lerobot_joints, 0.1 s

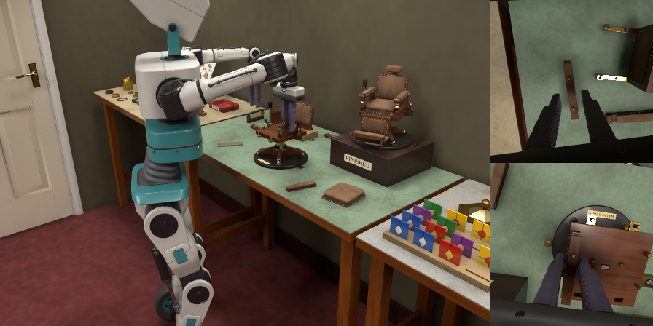R joints 106 6 -105 78 -72 81 43, 481 13 153, 1 0 -100, -41 91 0, 24. L joints 81 69 -81 62 87 -89 23, 472 584 87, 1 0 -100, 51 -86 0, 33. Torso joints 392. Base. Camera -2 -1633 753, 17 90 -40, 98 -20 -4
{"right_j1.pos": 106.4, "right_j2.pos": 6.4, "right_j3.pos": -104.6, "right_j4.pos": 77.8, "right_j5.pos": -71.6, "right_j6.pos": 81.1, "right_j7.pos": 43.5, "right_grip.pos": 19, "left_j1.pos": 81.0, "left_j2.pos": 69.5, "left_j3.pos": -80.7, "left_j4.pos": 62.0, "left_j5.pos": 86.9, "left_j6.pos": -89.0, "left_j7.pos": 22.7, "left_grip.pos": 26, "t1.pos": 392.4, "forward.pos": 0.0, "left.pos": 0.0, "turn_left.pos": 0.0}

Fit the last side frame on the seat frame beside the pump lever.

{"right_j1.pos": 108.6, "right_j2.pos": 6.4, "right_j3.pos": -103.0, "right_j4.pos": 76.8, "right_j5.pos": -69.9, "right_j6.pos": 83.9, "right_j7.pos": 42.8, "right_grip.pos": 19, "left_j1.pos": 80.9, "left_j2.pos": 69.6, "left_j3.pos": -80.6, "left_j4.pos": 62.2, "left_j5.pos": 87.0, "left_j6.pos": -89.0, "left_j7.pos": 23.0, "left_grip.pos": 26, "t1.pos": 392.4, "forward.pos": 0.0, "left.pos": 0.0, "turn_left.pos": 0.0}
